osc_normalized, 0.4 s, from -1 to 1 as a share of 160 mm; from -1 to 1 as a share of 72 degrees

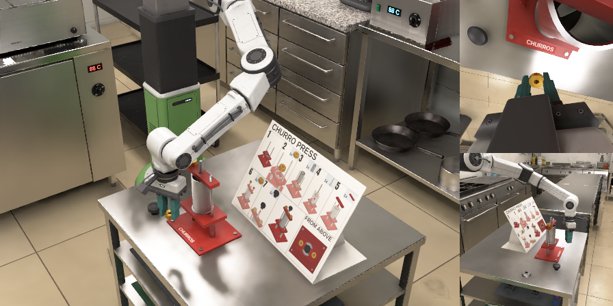R 652 -410 937, 0 -1 -100, 88 48 0, 28. Base. Camera 1837 -976 1949, -71 46 -53, 55 83 -1

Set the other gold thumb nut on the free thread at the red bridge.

[0.086, 0.210, 0.486, 0.002, -0.007, 0.196, 0.99, 0.000, 0.000, 0.000]
